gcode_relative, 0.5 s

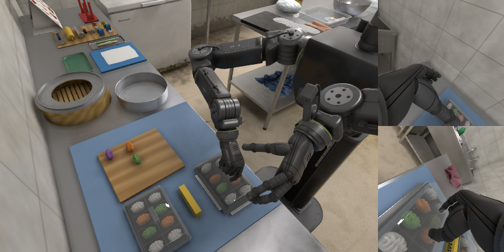R 458 -58 70, 32 -3 -95, 6 100 -1, 26, tips 13 13 104, 13 64 105, 6 38 53, -8 36 47, -18 35 43. L 546 59 315, 65 -59 -48, -61 -78 14, 81, tips 13 10 103, 18 -89 104, 3 -90 105, -11 -90 102, -24 -88 86. Camera 772 181 671, -40 -57 -72, -82 57 0

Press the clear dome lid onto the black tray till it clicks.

T1 G91 G1 X0.0 Y0.0 Z1.7 A0.0 B0.0 C0.0 S11.1
T1 M100 (ring) 0.1 1.3 -0.2
T2 G91 G1 X-0.4 Y-0.2 Z0.2
